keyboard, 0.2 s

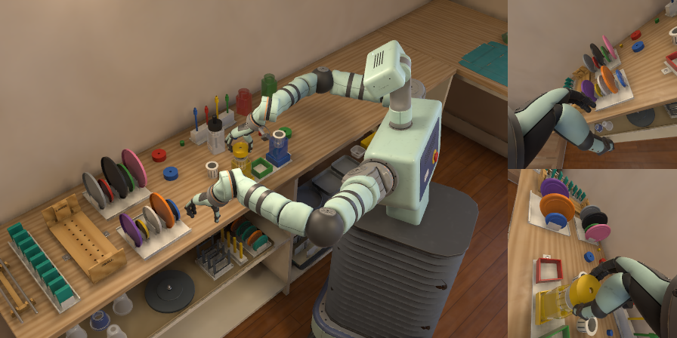R -46 1191 1389, 2 100 6, -99 1 13, 48, tips 13 8 105, 20 68 105, 6 69 105. L -143 1160 1050, 0 100 0, 94 0 -34, 60, tips 13 -3 104, 20 -75 105, 6 -76 105. Base. Camera 1361, 0 68 73, 100 0 0

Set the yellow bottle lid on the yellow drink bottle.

R> f4 s2 i2 x15
